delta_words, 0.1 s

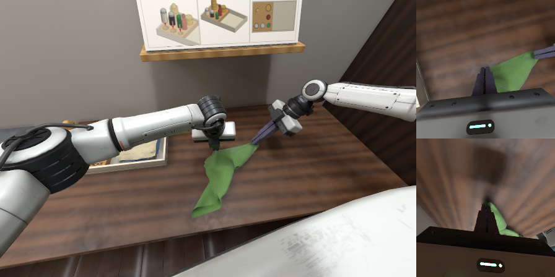R 193 468 397, -49 87 -2, 16 7 -98, 2. L 30 471 368, 9 94 33, 100 -9 -1, 2. Base. Head -19 49. Camera 1305, 0 75 66, 100 0 0

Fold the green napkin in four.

R right 1 down 5 away 4 tipaway 0 close 2 L down 6 away 4 tipaway 0 close 1 B500500500 E501500
